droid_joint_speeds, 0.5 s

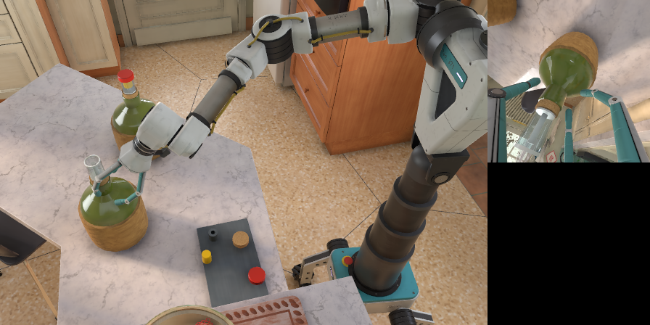R joints 80 11 -98 63 52 -58 -23, 850 -13 225, 57 0 -82, 0 100 0, 78, tips 0 -73 199, 23 22 204, -28 16 200. Torso joints 464. Base. Camera 549 687 1137, -5 -65 -76, -100 8 0

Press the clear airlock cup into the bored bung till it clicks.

[0.00, 0.00, 0.00, 0.01, 0.00, 0.00, 0.00, 0.57, 0.000, 0.005, 0.000, 0.002, -0.008, -0.006, 0.000, 0.000, 0.000, 0.000, 0.000, 0.001, 0.001]
